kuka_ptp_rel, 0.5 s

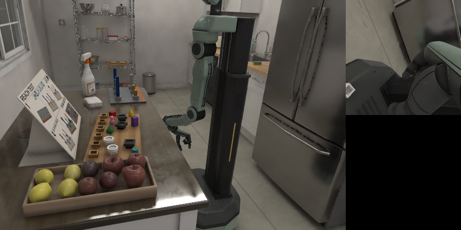R joints 64 -3 70 -33 -99 93, 73 -230 473, -14 46 -88, -95 -30 0, 38, tips 20 17 149, 20 95 150, 8 53 90, -14 48 80. Torso joints 548. Base. Camera 609 1398 1462, -23 -89 -39, -97 23 4

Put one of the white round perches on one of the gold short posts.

GRIP(37.8)
SET_torso({t1 -44.9})
